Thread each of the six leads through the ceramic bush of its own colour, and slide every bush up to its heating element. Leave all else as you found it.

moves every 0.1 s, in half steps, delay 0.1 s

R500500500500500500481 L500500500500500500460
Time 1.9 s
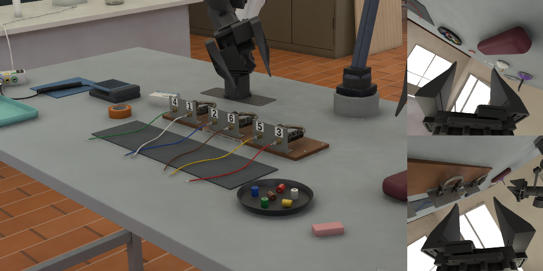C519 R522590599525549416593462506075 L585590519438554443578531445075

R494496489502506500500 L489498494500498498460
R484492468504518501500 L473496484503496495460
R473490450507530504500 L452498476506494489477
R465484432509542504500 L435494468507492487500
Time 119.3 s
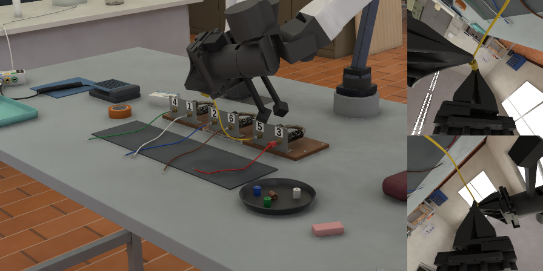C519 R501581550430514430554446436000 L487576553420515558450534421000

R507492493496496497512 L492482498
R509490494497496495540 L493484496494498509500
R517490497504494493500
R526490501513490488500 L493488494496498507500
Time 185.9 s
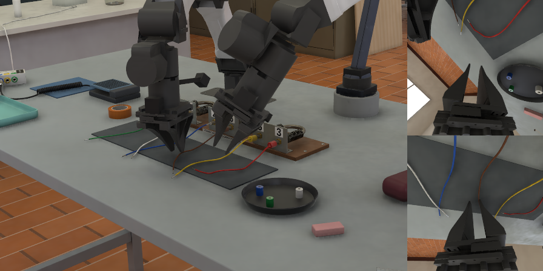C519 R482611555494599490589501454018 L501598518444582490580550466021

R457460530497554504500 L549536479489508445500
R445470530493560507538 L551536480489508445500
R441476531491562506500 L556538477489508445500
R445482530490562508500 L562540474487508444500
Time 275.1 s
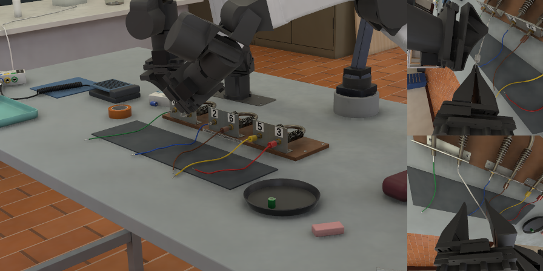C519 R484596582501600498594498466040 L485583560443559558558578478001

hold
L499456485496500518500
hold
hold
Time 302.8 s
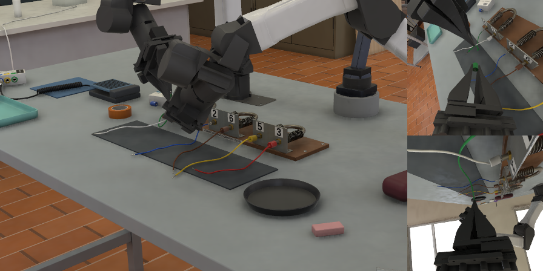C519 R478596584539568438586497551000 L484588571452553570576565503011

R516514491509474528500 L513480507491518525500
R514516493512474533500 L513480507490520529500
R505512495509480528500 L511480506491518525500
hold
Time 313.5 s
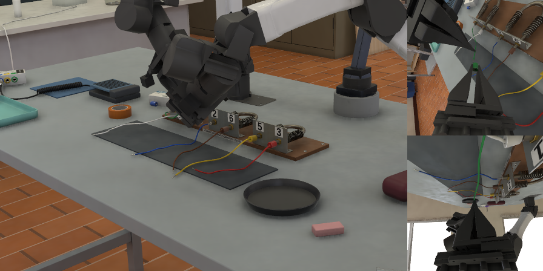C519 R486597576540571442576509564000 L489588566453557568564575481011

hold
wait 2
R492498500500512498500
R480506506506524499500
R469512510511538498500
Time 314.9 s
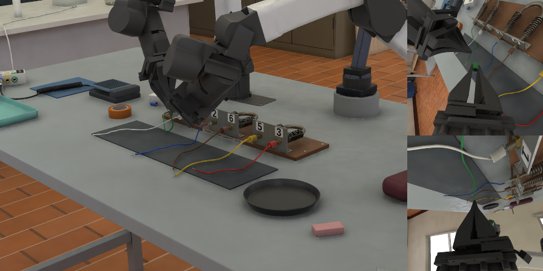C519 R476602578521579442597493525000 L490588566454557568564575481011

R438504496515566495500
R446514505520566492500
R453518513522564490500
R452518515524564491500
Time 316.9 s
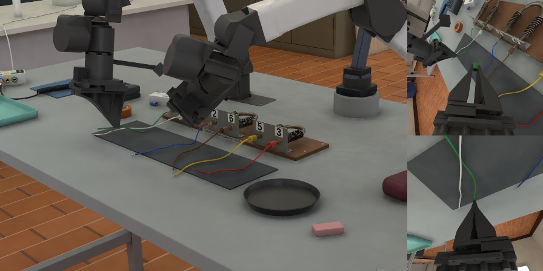C519 R447610584485598485541492409000 L490588566453557568564575481011

R489540524524550491520
R497538524520538492500
hold
R498516512
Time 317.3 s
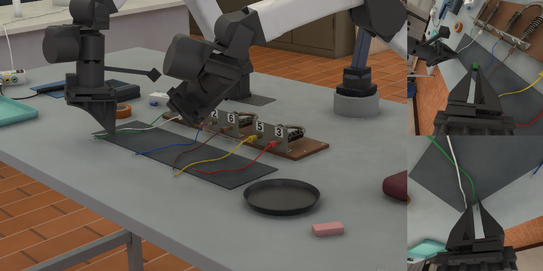C519 R445614586487599496521499402020 L490588566453557568564575481011

hold
hold
R494504507
R493484505502506502500
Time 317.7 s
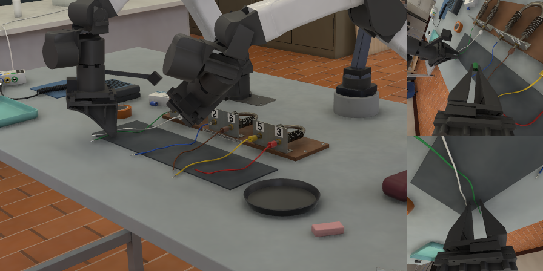C519 R445614587487599497517500401020 L490588566453557568564575481011

R489462502499506506500
R487442504497516505500
R486428507496526507536
R492438527499532504500
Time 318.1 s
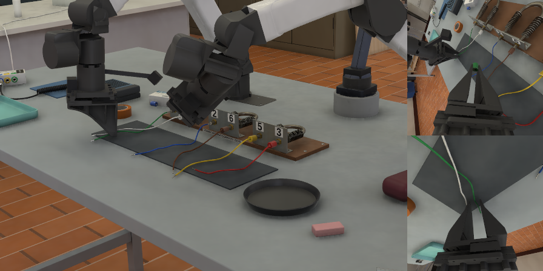C519 R445613587488599498515500401024 L490588566453557568564575481011

R504458550504530501500
R508472551506524499500
R511486545
hold
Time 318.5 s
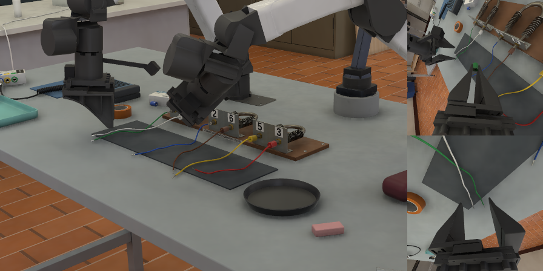C519 R444608590487599499504499400056 L490588566453557568564575481011

hold
hold
hold
hold
R504514509500494498463
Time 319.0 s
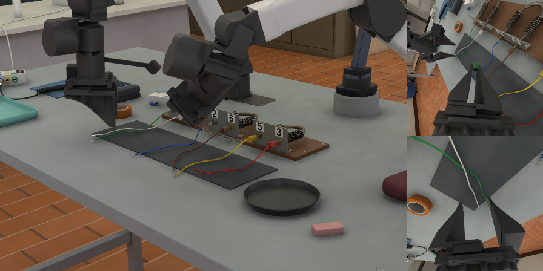C519 R445609591488599500502500400056 L490588566453557568564575481011

R503538505499484496500
R505552503499478496500
R502558500497476495500
R498554498
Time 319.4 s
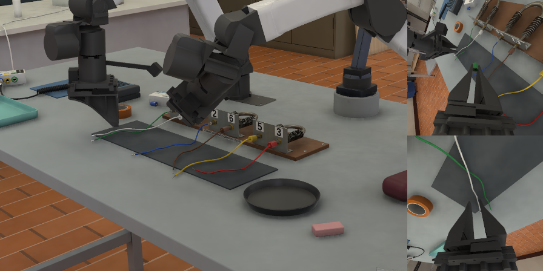C519 R446612592489599500508501400019 L490588566453557568564575481011

R499550496
R500544498
R500540498498494498500
R502536500
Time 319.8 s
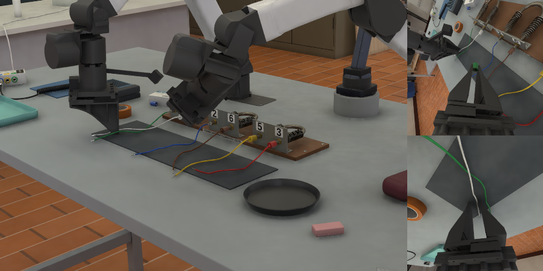C519 R446616592489599499512500401019 L490588566453557568564575481011

R500536500
hold
hold
R500536500499498496481
hold
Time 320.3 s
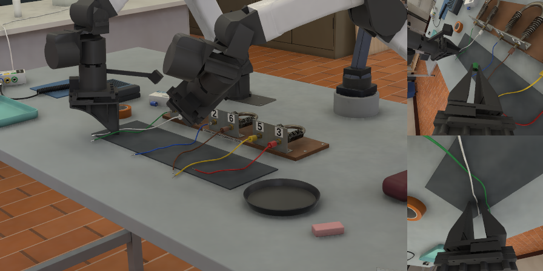C519 R446616592489599499513500401017 L490588565453557568564575481011

hold
hold
hold
hold
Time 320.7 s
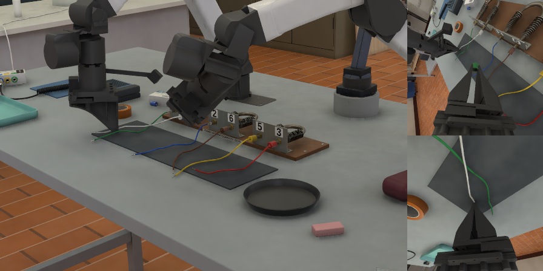C519 R446616593490599499513501401000 L490587565453557568564575481011

R503486486494488501500
R506444483493478503500
R513436474493464503500
R519440465494452501500
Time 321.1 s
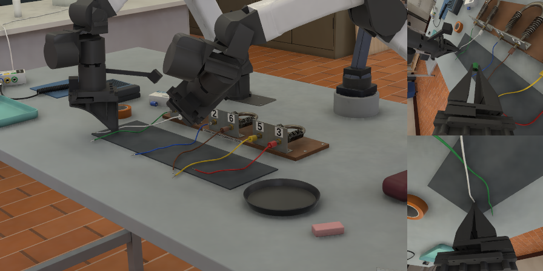C519 R446615593490599499517501401000 L490587565453557568564575481011

R531460459496444497500
R539484461499442494500
R540496463501440494500
R538502463501440494500
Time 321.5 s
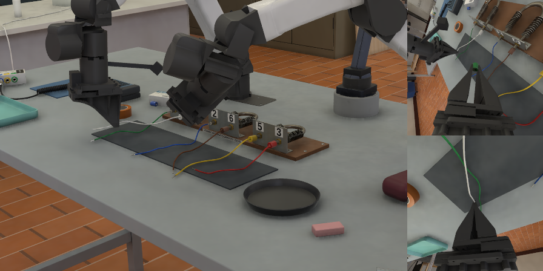C519 R449610587489599495538500408000 L490587565453557568564575481011

R537506460501440494500
R535508458501440494500
R535510458501440494500
R535510460501440494500
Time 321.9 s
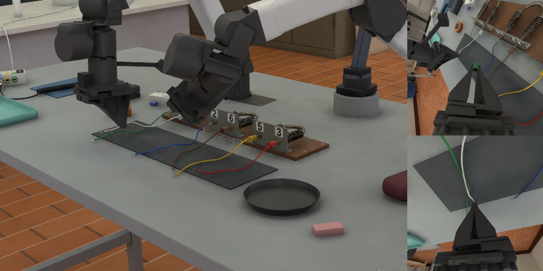C519 R453610581491599492561500421000 L490587565453557568564575481011

R535508460501440494500
R535506460501442494500
R533508460501442494500
R532514464503442495500
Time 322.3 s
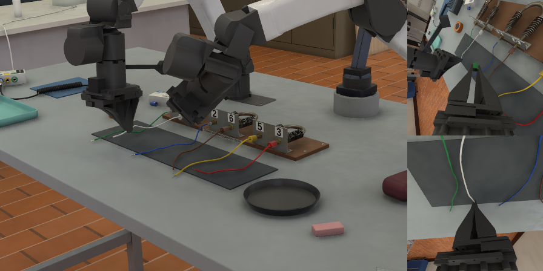C519 R458610575493599490579499439000 L490587565453557568563575481011

R529538475503446495500
R525562489503452495520
R519564498503464495500
R512558500503476495500
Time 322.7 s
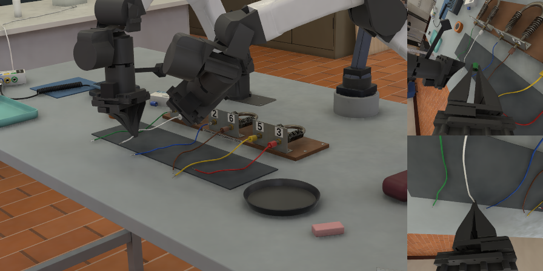C519 R461612571495599488591499459011 L490587565453557568563575481011

hold
hold
hold
R504522491498494498500
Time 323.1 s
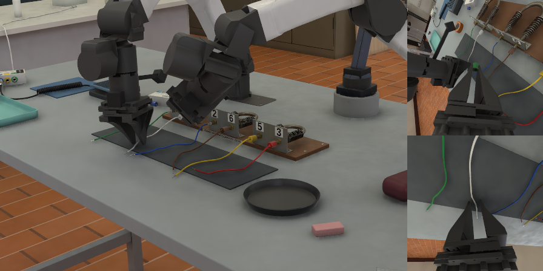C519 R462615572497599490593499464020 L489587565453557568563575481011

R501494484494494501500
R498462479489494502536
R496436479489494504500
R485416483488496508500
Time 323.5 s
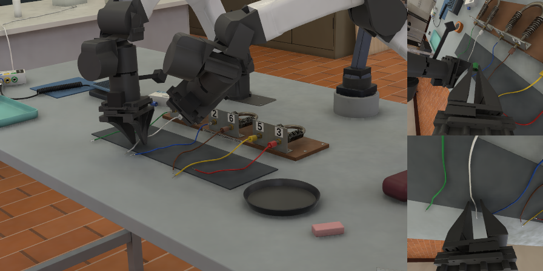C519 R463615572499599489593497465044 L489587565453557568563575481011

R486418487
R493432496
R497450505
hold
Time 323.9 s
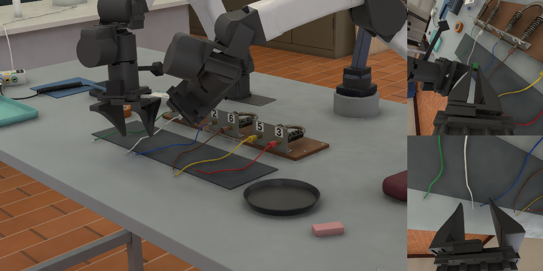C519 R461608569497599485594498465056 L489587565453557568563575481011

hold
hold
hold
hold
hold
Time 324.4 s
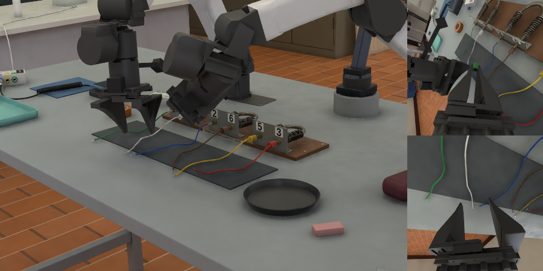C519 R462608570497599486594498465056 L489587565453557568563575481011

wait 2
R486478507497510505500
R478486518497522505500
R469486524497536505500
R463486533497548505500
R459484532496554507500
R460482529496558507500
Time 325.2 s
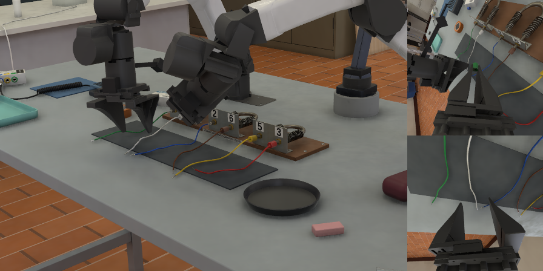C519 R459608574496599488588498453056 L489587565453557568563575481011

R458482524494558509500
R458484524494558509500
R460486527494558509500
R462486527496560509500
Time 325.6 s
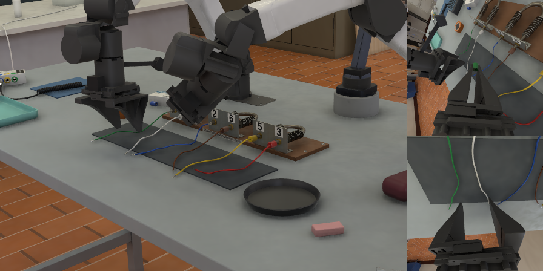C519 R454609578493599490574498433056 L489587565453557568563575481011

R462486527496560509500
R462486525496560509500
R463484529496560507500
R467484532498558508500
